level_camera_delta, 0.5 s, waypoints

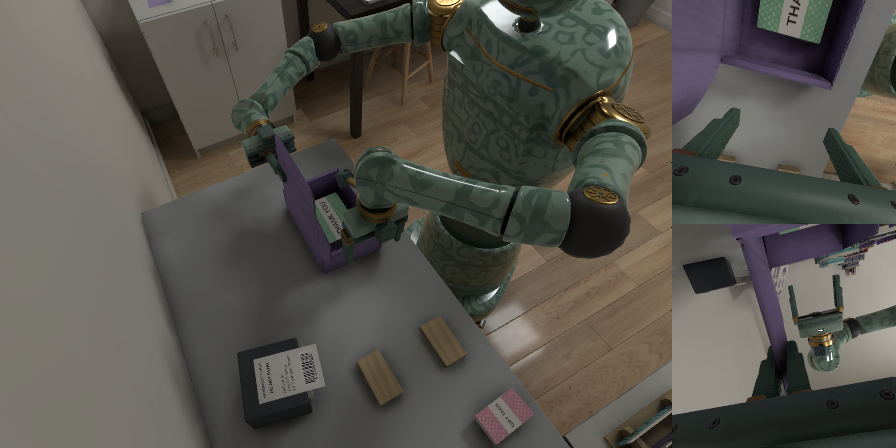R -125 639 579, 47 0 -88, 88 1 47, 8. L 51 679 422, -1 100 1, 89 0 46, 96. Base. Camera 799, -3 82 57, 100 3 0

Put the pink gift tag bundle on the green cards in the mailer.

R500500500500500500492 L587501406500500499500 B500500501
